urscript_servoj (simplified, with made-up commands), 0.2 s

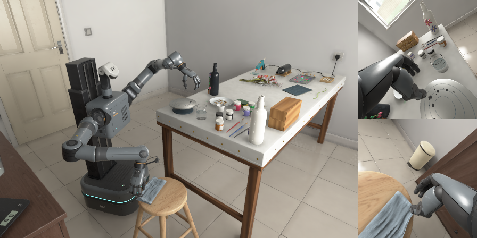R joints 32 87 -40 110 -119 96 -59, 452 -388 525, 0 12 -99, 2 -99 -12, 32, tips 17 23 123, 26 71 125, 6 71 124, -15 71 121. L joints 124 85 -87 110 97 -77 48, 569 208 935, 6 1 -100, -100 7 -5, 52, tips 17 -13 124, 27 -81 125, 6 -81 124, -16 -82 121. Torso joints 272. Camera 975 -1263 1458, -29 85 -45, 95 31 -2
right: servoj([0.5550, 1.5193, -0.6983, 1.9266, -2.0849, 1.6817, -1.0319])
right: rq_move(171)
right: set_thumb([0.017, 0.023, 0.123])
right: set_index([0.026, 0.071, 0.125])
right: set_middle([0.006, 0.071, 0.124])
right: set_ring([-0.015, 0.071, 0.121])
left: servoj([2.1652, 1.4851, -1.5246, 1.9164, 1.6916, -1.3444, 0.8414])
left: rq_move(116)
left: set_thumb([0.017, -0.013, 0.124])
left: set_index([0.027, -0.081, 0.125])
left: set_middle([0.006, -0.081, 0.124])
left: set_ring([-0.016, -0.082, 0.121])
set_torso([0.272])

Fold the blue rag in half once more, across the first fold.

right: servoj([0.5470, 1.5083, -0.7084, 1.9229, -2.0994, 1.6710, -1.0246])
right: rq_move(170)
right: set_thumb([0.017, 0.022, 0.123])
right: set_index([0.026, 0.072, 0.125])
left: servoj([2.1657, 1.4842, -1.5248, 1.9166, 1.6910, -1.3444, 0.8423])
left: rq_move(115)
left: set_thumb([0.017, -0.012, 0.124])
left: set_index([0.026, -0.082, 0.125])
left: set_middle([0.006, -0.081, 0.125])
left: set_ring([-0.015, -0.082, 0.121])
